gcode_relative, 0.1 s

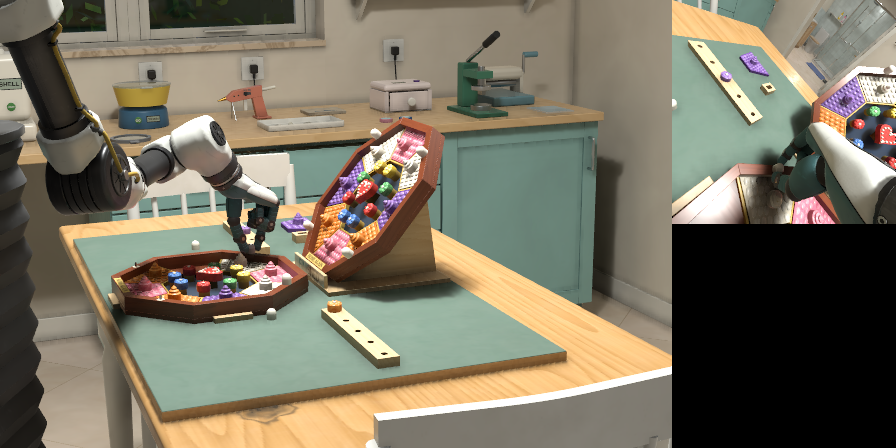R 529 -354 842, 0 0 -100, 76 -65 0, 4, tips 16 33 124, 16 58 126, 7 45 63, -10 43 56, -22 42 51. Base. Camera -1301 -821 1331, 96 17 -24, 17 -99 -2

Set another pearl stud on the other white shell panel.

G91 G1 X0.2 Y0.1 Z1.0 A0.0 B0.0 C0.0 S8.3
M100 (thumb) -0.1 -2.4 0.0
M100 (index) -0.4 2.5 0.0
